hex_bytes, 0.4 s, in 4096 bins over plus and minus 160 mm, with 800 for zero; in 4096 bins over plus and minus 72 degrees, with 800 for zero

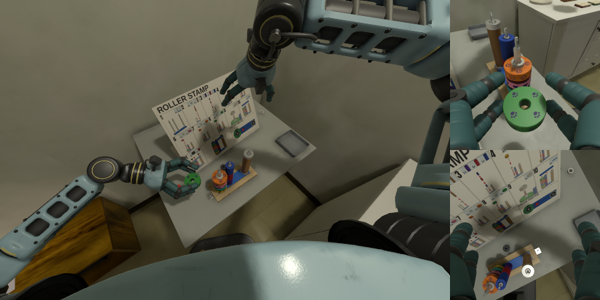R 62 265 376, -7 90 42, 99 0 16, 112, tips 19 -66 131, 19 67 131, -19 66 131, -19 -66 131. L -102 439 193, 91 41 8, 9 -1 -100, 43, tips 19 30 131, 19 -30 131, -19 -31 131, -19 31 131. Base. Head -9 55. Camera 587, 0 82 57, 100 0 0

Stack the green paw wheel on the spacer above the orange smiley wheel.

801806802800800800000800800800800800800800800800800800800B327459727A28078319C480080080080080080080080E7FF8007F27F2800800800800800
